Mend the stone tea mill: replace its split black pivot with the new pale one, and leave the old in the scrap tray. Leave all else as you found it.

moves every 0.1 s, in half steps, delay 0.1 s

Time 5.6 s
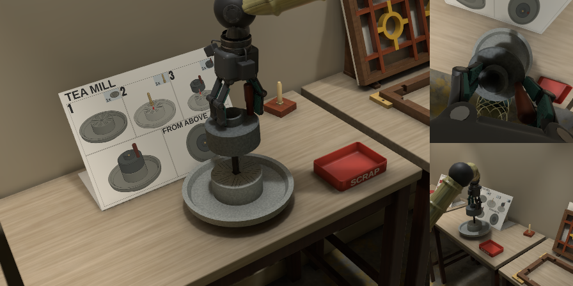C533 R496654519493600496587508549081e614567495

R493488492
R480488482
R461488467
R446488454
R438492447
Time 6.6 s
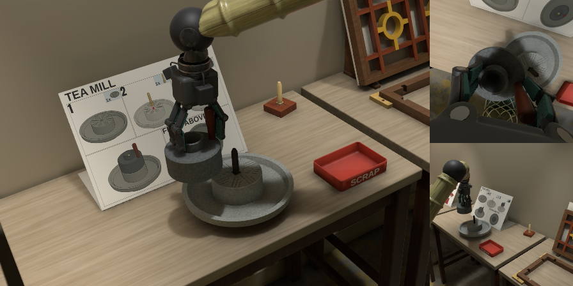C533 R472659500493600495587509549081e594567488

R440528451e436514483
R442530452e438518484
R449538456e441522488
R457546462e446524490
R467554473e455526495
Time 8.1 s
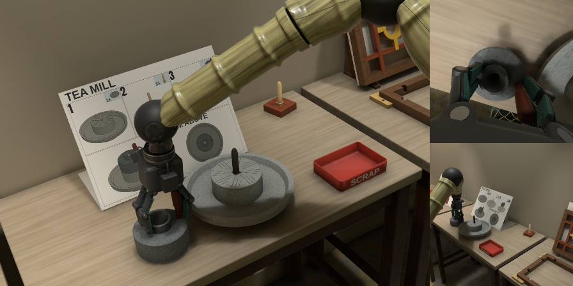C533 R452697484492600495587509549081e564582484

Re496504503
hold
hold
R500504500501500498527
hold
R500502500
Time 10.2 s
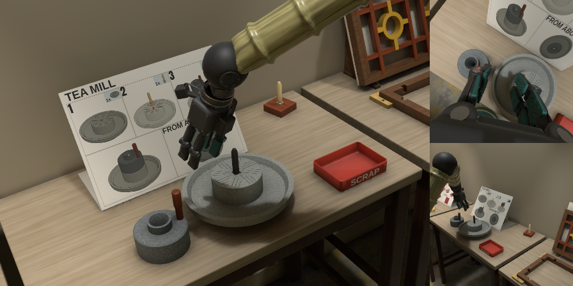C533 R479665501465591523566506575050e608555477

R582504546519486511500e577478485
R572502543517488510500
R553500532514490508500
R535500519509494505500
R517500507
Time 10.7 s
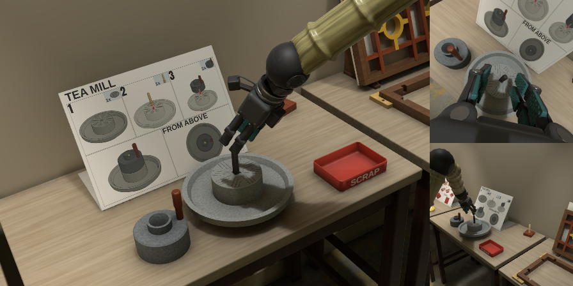C533 R498665512453582531556501583050e624550473

hold
R500500500500500500500
hold
hold
R496518503500500500490
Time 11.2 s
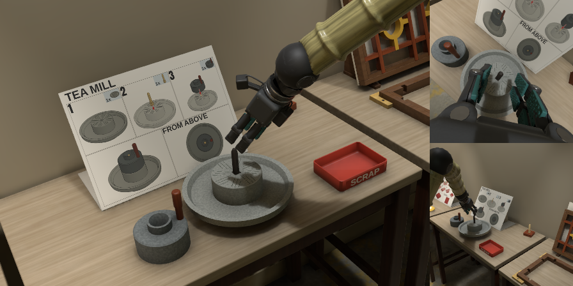C533 R499665512452582532556500583050e624550473

R494538503e463500497
R491546504e456500494
R493542505e455500491
R495538504e457500487
R495536504e456500485
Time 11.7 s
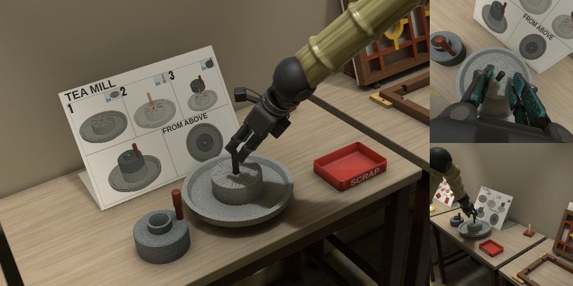C533 R498674513452582532556501583040e616550472

R494532503e456500485
R495526502e462500486
R497514501
hold
hold
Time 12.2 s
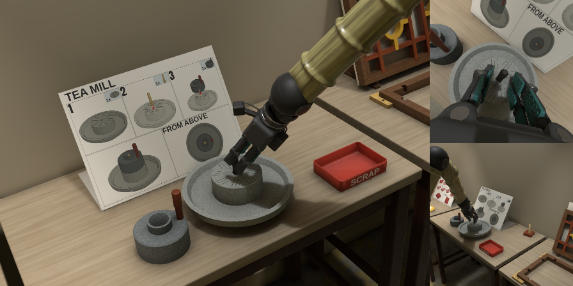C533 R496682514452582532556500583040e606550468

R500500500500500500460
hold
hold
hold
hold
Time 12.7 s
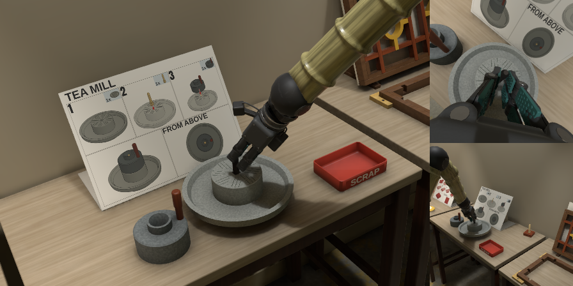C533 R496682514452582532556501583013e606550468

hold
R500480500
R500462500501500498500
R503452499499498493500
R504454500498494487500
R513456505494490478500e574542578
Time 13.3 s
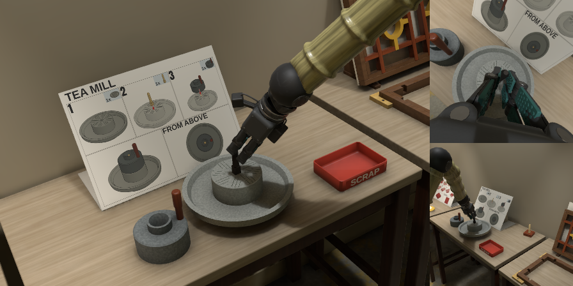C533 R497674514455584531555499584013e618553477

R527462508490486472500e565548577
R545476514491484467500e552544563
R558490519492484466500e540536547
R567500524490486465500
R575508526490486465500
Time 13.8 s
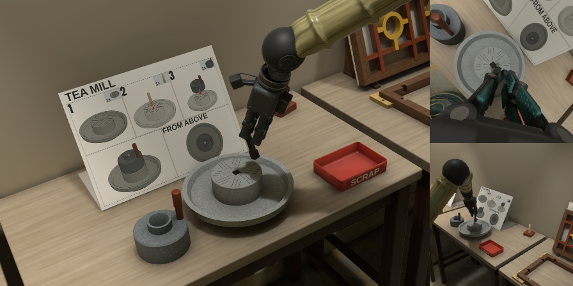C533 R506667517473594522544492590013e630561490

R577512527492486466500
R577512527492486466500e513518518
R575512526493486464500e508518518
R576514528491486463500
R577514527491486463500
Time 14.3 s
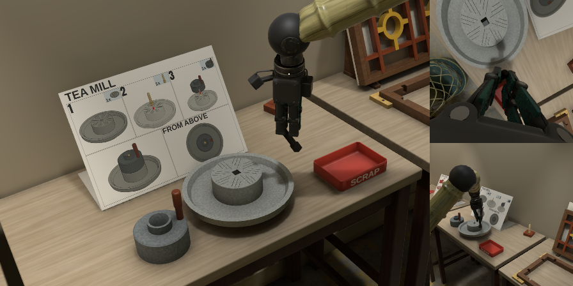C533 R528670525504599511527488596013e636568497

R577512527492486466500
R577512527492486466500e496506507
R577514527493484464500e491508509
R571520525493484464500e482508508
R563526523493486464500e472510510
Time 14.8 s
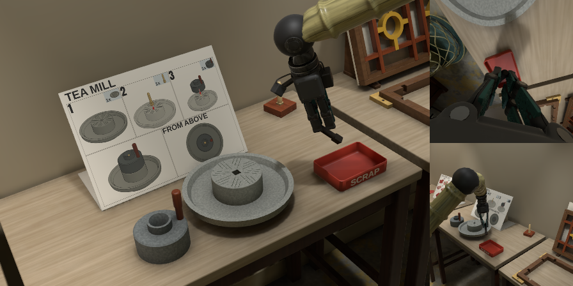C533 R548673533533594506509491599013e635570499

R553534520493486464500
R541542516493486464500
R528548511493486467500
R519550506494486469500
R510540503495490476500e448522515
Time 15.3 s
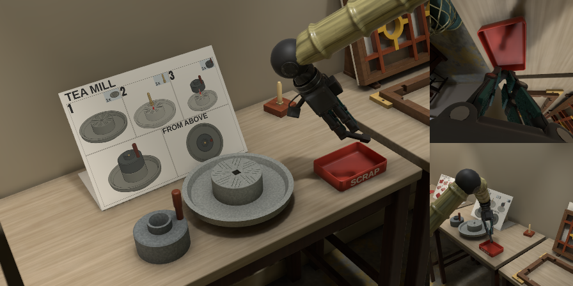C533 R559682537557582505496496600013e625573502

R503528502497494485500
R502514501499496493500
hold
hold
hold
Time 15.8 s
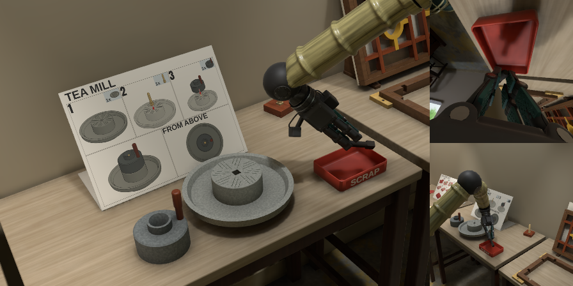C533 R561689537567574507490500599013e616576504

R499522502
R496546503
R496556503
R497554501e484528521
R499540497
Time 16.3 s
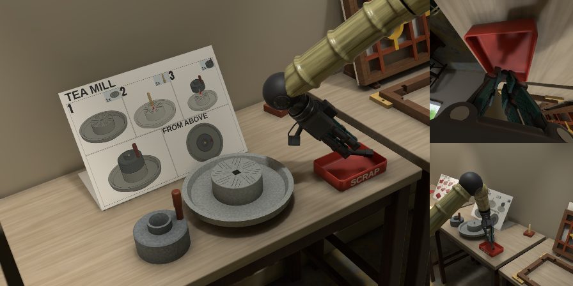C533 R560698538567574507490500600013e612581507

R501528498
R498514499
hold
hold
hold
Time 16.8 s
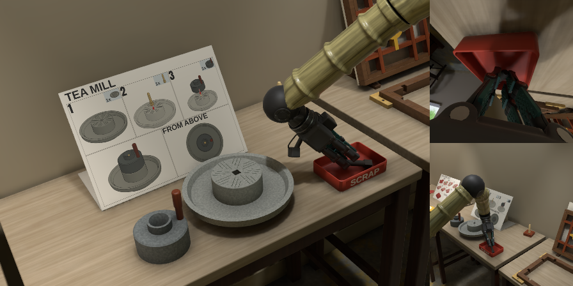C533 R560704538567574507490500599013e610583508

R500498500500500500518
hold
R501496498
R501492498
R500474500
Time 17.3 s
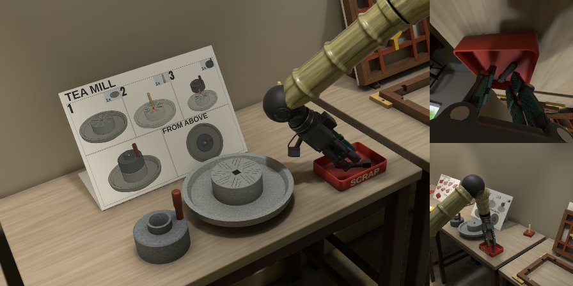C533 R560703538567574507490500599032e611582508

R498454499499498502500
R497428501495494509500e548470483
R497412505494488515524e572470485
R491410525491482520500e578476488
R480422544489478524500e568490497
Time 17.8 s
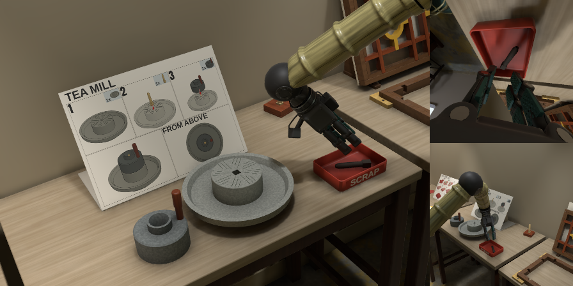C533 R560689538562578508485502599034e620576505

R471446569489480524500e549512511
R466472586490480522500e528528524
R460494597491482520500e508540532
R459504598494484519500e497544535
R459508598494484519500e489546535
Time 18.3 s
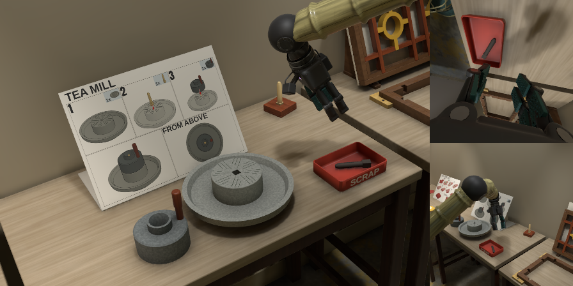C533 R550676560541591509465507593056e631583510

R459508598494482519500e485548535
R459510598494482519500e482550533
R457510597494482519500e477554533
R457508597494484519500e471556532
R457510597496484520500e465558531
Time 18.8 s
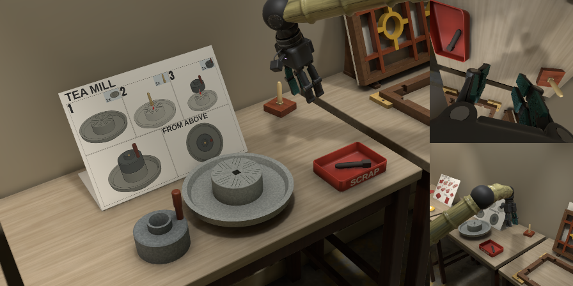C533 R539678586523597506450507586056e624597520

R457510597496484520500e458562530
R458510596494484519500
R460508592494484519500
R463508583495486518500
R472506562498488512500
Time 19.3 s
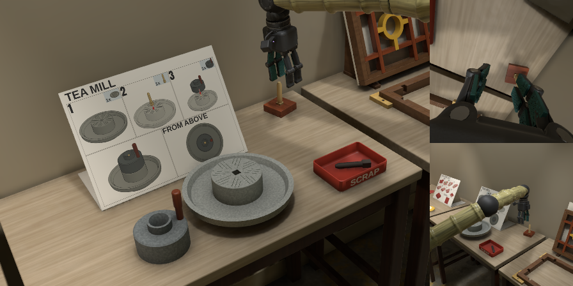C533 R529680611506600501437503578056e609614526

R480506539500492509500
R489502519
hold
hold
hold
